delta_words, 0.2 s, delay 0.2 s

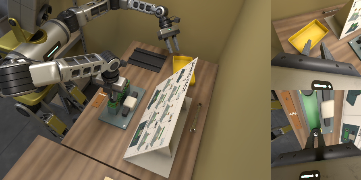R -81 700 530, 0 100 0, 94 0 -34, 12. L 224 707 857, 35 67 -66, -88 0 -48, 32. Base. Camera 823, 2 78 63, 100 -2 0

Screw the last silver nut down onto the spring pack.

R up 1 ccw 10 open 15 L right 0 B500500500
